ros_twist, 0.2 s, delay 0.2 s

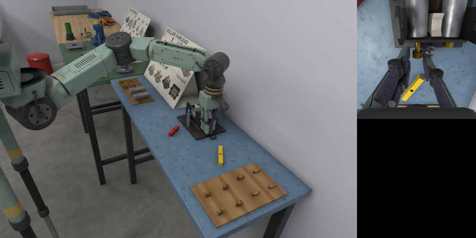R 785 -172 63, 0 1 -100, 100 -4 0, 21. Base. Camera 315 -775 603, 40 72 -56, 88 -47 3

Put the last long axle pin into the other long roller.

twist: {linear: {x: -0.028, y: 0.048, z: -0.002}, angular: {x: 0.00, y: 0.00, z: 0.00}}
gripper: {position: 0.021}
cmd_vel: {linear: {x: 0.000, y: 0.000}, angular: {z: 0.00}}
